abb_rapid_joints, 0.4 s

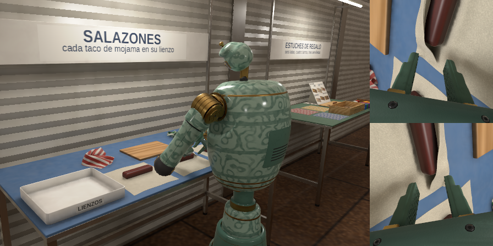R joints 3 5 -38 128 124 110 86, 395 -84 69, 65 1 -76, 76 2 65, 36. L joints 29 25 -64 126 38 -122 19, 399 87 66, 65 2 -76, -76 -1 -65, 36. Torso joints 403. Base. Camera -778 1164 643, 70 -68 -24, -69 -72 2
T_ROB_R: MoveAbsJ [3.2,4.8,-38.0,127.7,123.8,110.4,85.7], vmax, fine, tool0;
T_ROB_R: g_MoveTo 36.5;
T_ROB_L: MoveAbsJ [29.2,24.7,-64.0,126.3,38.1,-122.1,18.5], vmax, fine, tool0;
T_ROB_L: g_MoveTo 36.2;
Set_torso [403.5];
Set_base [0.0,0.0,0.0];

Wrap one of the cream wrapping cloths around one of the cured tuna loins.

T_ROB_R: MoveAbsJ [8.9,7.4,-40.7,129.1,120.8,130.8,78.6], vmax, fine, tool0;
T_ROB_L: MoveAbsJ [25.8,21.0,-56.9,127.7,52.3,-133.6,20.3], vmax, fine, tool0;
Set_base [-0.1,0.1,0.0];
